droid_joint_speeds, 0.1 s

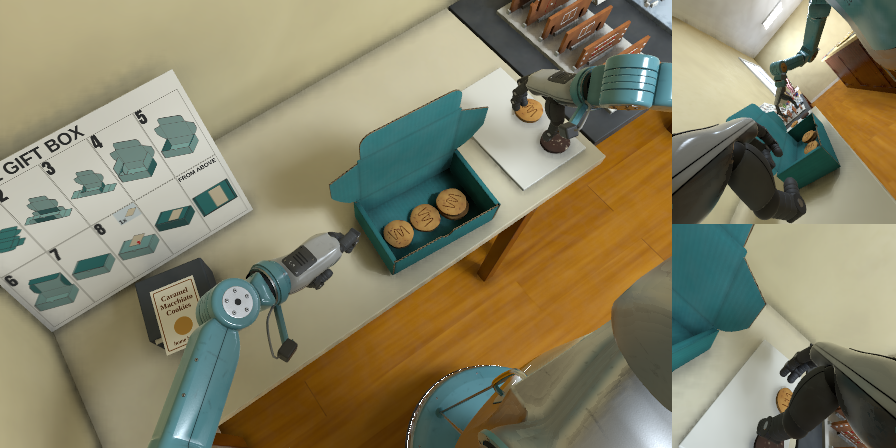R joints 53 59 -53 123 40 -78 57, 490 -263 99, -1 0 -100, 100 -2 -1, 65, tips 15 7 124, 21 86 126, 4 87 125. L joints 64 69 -72 112 129 -38 -67, 432 176 120, 10 -41 -91, -21 88 -42, 22, tips 17 -21 107, 17 -73 107, 7 -44 74. Torso joints 293. Base. Camera 162 283 900, 38 -16 -91, -50 -86 -6

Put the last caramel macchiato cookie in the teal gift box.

[0.11, 0.03, 0.10, -0.71, 0.32, 0.41, -0.61, 0.33, 0.000, 0.000, 0.000, 0.000, 0.000, 0.000, 0.000, 0.000, 0.000, 0.00, 0.00, 0.00, 0.00, 0.00, 0.00, 0.00, 0.78, 0.000, 0.000, 0.000, 0.000, 0.000, 0.000, 0.000, 0.000, 0.000, 0.000, 0.000, 0.000, 0.00]
